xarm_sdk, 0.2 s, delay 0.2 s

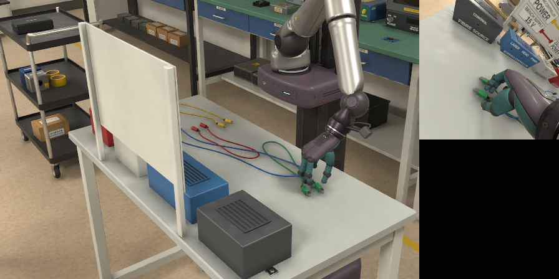R 336 434 24, 0 1 -100, 97 -24 0, 26, tips 15 26 125, 24 67 125, 6 67 126, -10 40 66, -22 40 60. Base. Camera 1285 1390 825, -48 -76 -45, -83 55 -5
arm.set_servo_cartesian([335.9, 434.5, 24.4, 179.9, -0.7, 75.9])
arm.set_gripper_position(230)
arm.move_thumb(15.1, 26.4, 124.6)
arm.move_index(23.7, 67.1, 125.3)
arm.move_middle(6.0, 67.5, 125.5)
arm.move_ring(-9.7, 40.3, 66.4)
arm.move_little(-21.7, 39.5, 59.9)
base.move(0.0, 0.0, 0.0)

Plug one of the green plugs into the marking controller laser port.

arm.set_servo_cartesian([336.7, 434.5, 15.2, 180.3, -0.1, 75.7])
arm.set_gripper_position(229)
arm.move_thumb(15.2, 25.8, 124.6)
arm.move_index(23.7, 67.6, 125.3)
arm.move_ring(-9.8, 40.4, 66.2)
arm.move_little(-21.5, 39.5, 59.4)
base.move(-0.1, 0.0, 0.0)
